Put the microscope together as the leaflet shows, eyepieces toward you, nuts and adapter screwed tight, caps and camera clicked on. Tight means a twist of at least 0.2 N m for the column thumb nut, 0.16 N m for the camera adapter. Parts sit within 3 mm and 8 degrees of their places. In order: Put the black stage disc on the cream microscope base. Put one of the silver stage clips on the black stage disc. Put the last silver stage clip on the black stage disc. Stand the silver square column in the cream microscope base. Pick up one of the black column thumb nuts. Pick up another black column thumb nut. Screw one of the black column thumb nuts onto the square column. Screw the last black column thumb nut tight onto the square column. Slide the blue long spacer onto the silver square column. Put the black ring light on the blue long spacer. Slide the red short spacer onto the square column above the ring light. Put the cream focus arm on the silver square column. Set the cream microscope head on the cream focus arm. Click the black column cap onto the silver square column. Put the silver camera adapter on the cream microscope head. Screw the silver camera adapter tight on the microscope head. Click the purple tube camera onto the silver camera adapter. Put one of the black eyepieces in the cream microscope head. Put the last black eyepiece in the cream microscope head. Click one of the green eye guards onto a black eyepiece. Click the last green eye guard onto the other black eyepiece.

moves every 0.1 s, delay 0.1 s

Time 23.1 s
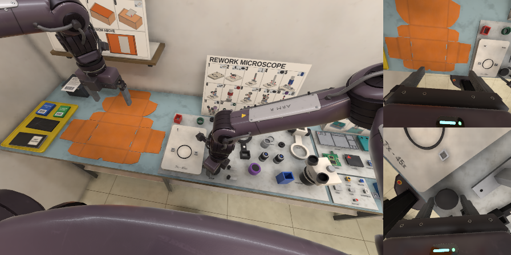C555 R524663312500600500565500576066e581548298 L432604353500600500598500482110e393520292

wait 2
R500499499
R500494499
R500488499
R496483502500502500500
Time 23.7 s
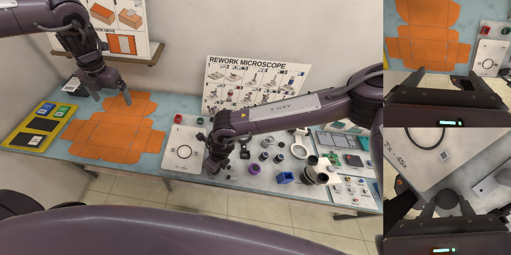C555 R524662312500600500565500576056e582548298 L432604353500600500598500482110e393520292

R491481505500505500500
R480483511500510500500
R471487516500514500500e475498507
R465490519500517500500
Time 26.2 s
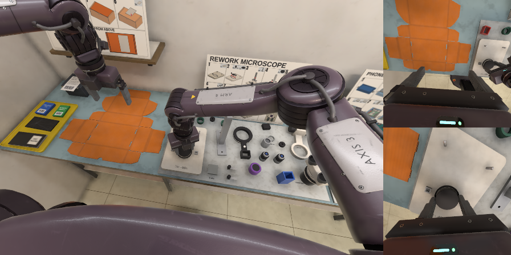C555 R494657330500600499594500534056e553553303 L432604353500600500598500482110e393520291

R500504499
hold
hold
hold
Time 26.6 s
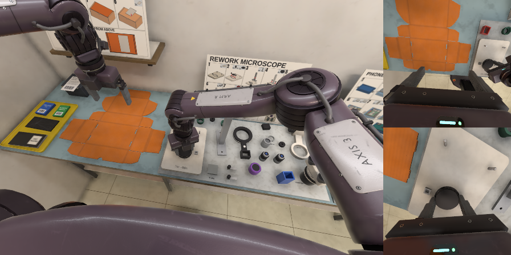C555 R494659330500600500594500534056e553554303 L432604353500600500598500482110e393520292

R501499499
hold
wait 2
R501499499500500500514
R501499499500500500511
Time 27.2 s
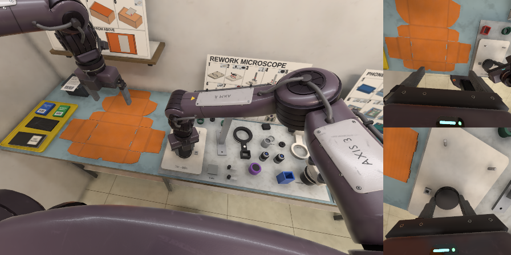C555 R494659330500600499594500534056e553554303 L432604353500600500598500482110e393520291

hold
hold
R501497498
R501490498
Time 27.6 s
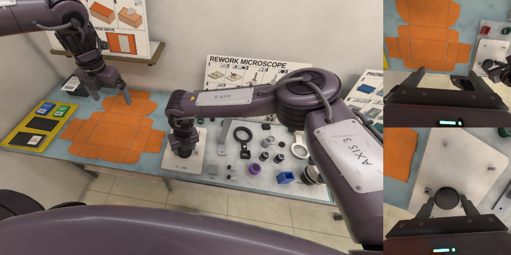C555 R494659330500600499594500534067e553554303 L432604353500600500598500482110e393520291

R507484495500502501500
R520481487500507501500
R534483479500511500500
R545488473500514500500
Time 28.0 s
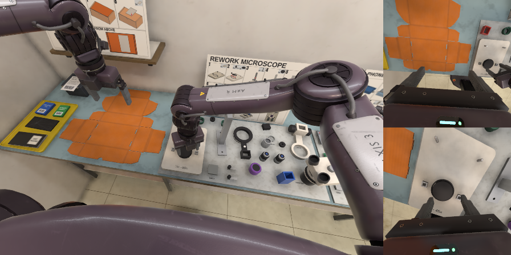C555 R500652326500600500596501527067e560551303 L432604353500600500598499482110e393520291

R550493470500516500500
R551495469500517500500
R547497470500516500500e545496483
R543499472499514499500
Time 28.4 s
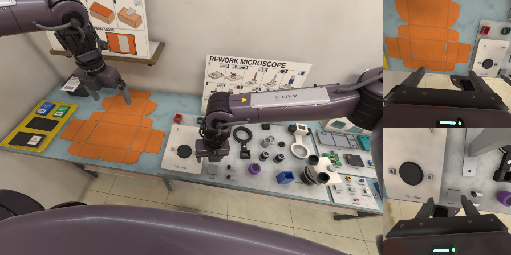C555 R518649315499600500600501505067e583549298 L432604353500600500598500482110e393520291

R537502476499512499500
R530505480500510500500
R523507486500507500500
R514509491499504500500
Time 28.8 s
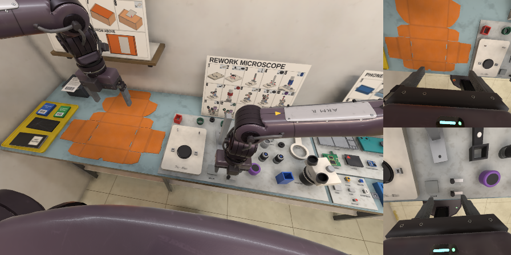C555 R535651303499600500599501485067e599550289 L432605353500600500598500482110e392520292

R507509495500502500500
R503505498
hold
hold
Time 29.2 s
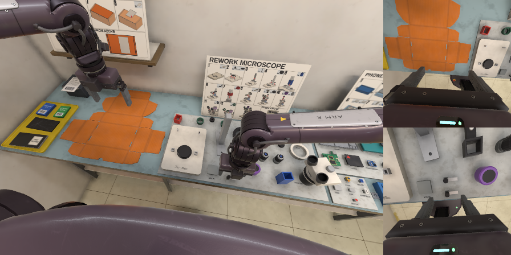C555 R538654302499600500598501482067e602552287 L432605353500600500598500482110e392520292

R501499499500500500460
hold
hold
R500500499
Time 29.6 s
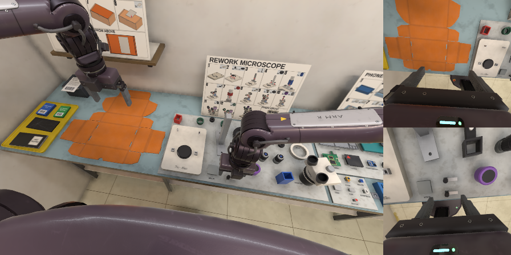C555 R538654302499600500598501482063e602552287 L432605353500600500598500482110e392520292

hold
hold
hold
R501503499
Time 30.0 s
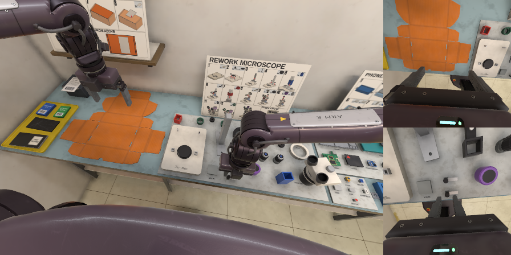C555 R538654302499600500598501482027e602552287 L432605353500600500598500482110e392520292

R501508499
R501513499
R500517499
R500515499
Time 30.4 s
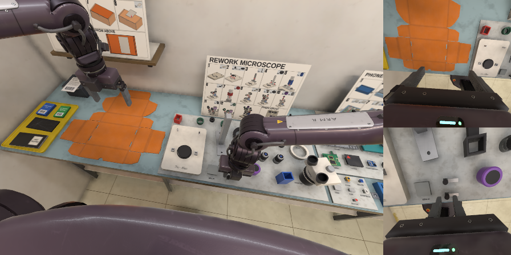C555 R538659302499600500598500482027e602554287 L432605353500600500598500482110e392520292

R501510499
R501505499
hold
hold
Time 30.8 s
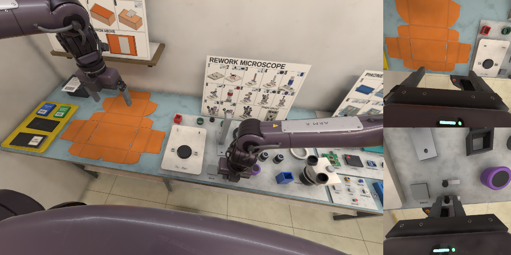C555 R538663302500600500598500482027e601557287 L432605353500600500598500482110e392520292

R500500499500500500473
hold
hold
R501499499
hold
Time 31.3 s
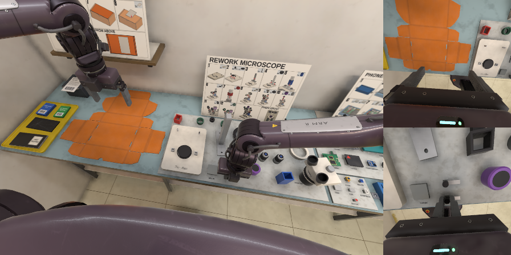C555 R538663302500600500598500482013e601557288 L432605353500600500598500482110e392520292

hold
hold
R501495499
R500489499
R497482501
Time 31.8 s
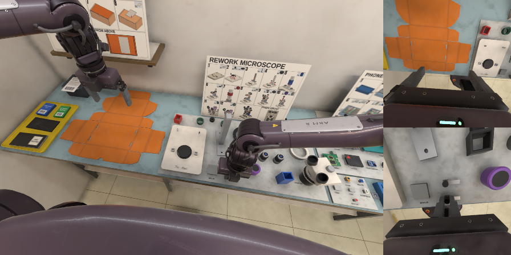C555 R538662302500600500598500482013e601557287 L432605353500600500598500482110e392520292

R491478503
R480481509
R469485516
R459489520e461496522
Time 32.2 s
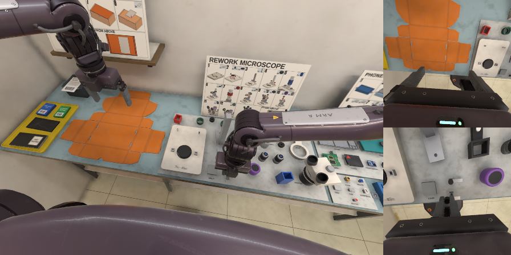C555 R533654305499600500598501482013e598553290 L432605353500600500598500482110e392520292

R453491523e454497522
R451492524e451500520
R451493524e450500516
R452493523e448491511
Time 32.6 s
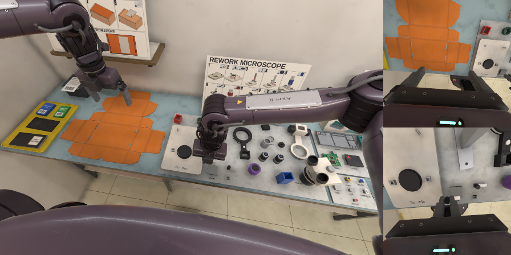C555 R516650314500600499598500482013e579552299 L432605353500600500598500482110e393520292

R454493523e446491506
R458495521e453497503
R463498518
R470501515
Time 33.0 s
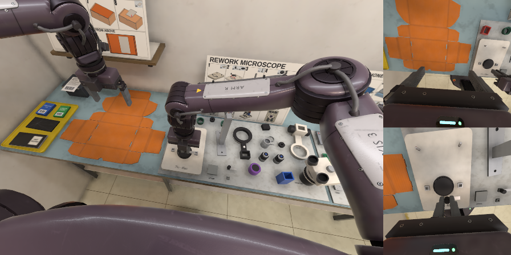C555 R493648326500600499598500482013e557549303 L432605353500600500598500482110e393520292

R476504512
R484507507
R493509503
R498506501
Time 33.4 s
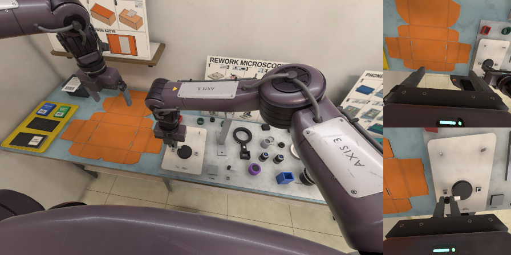C555 R482650332500600499598500482013e543552302 L432605353500600500598500482110e393520292

hold
hold
hold
hold
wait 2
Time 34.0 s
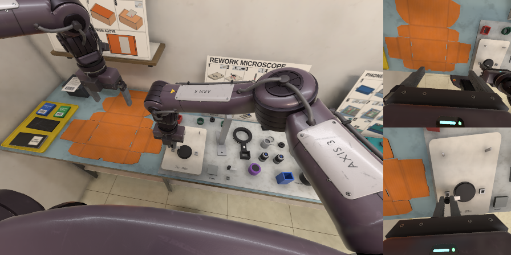C555 R481652333500600500598500482013e542553301 L432605353500600500598500482110e393520292

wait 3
R501505499
R502511499
R501510499
R501506499
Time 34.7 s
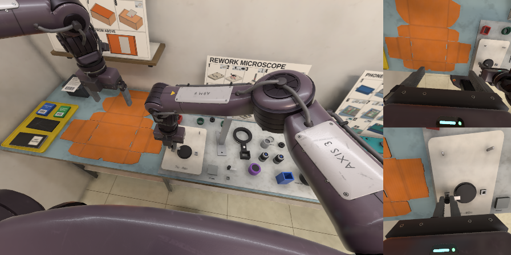C555 R481654333500600500598500482013e541555301 L432605353500600500598500482110e393520292

R501505498
R501505498
R501504499
R501504499
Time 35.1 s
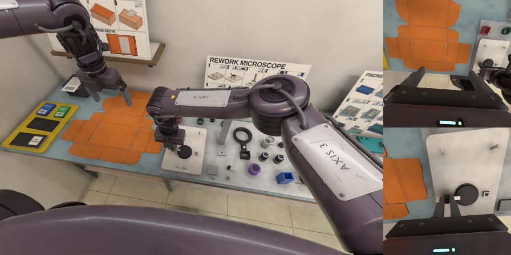C555 R481657333500600500598500482013e541557301 L432605353500600500598500482110e393520292

hold
hold
R501501499500500500514
hold
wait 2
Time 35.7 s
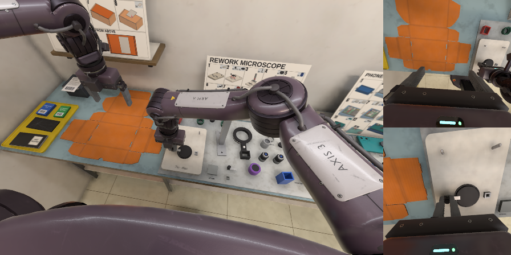C555 R481658333500600500598500482013e540557301 L432605353500600500598500482110e393520292

hold
hold
R501497498
R501490498
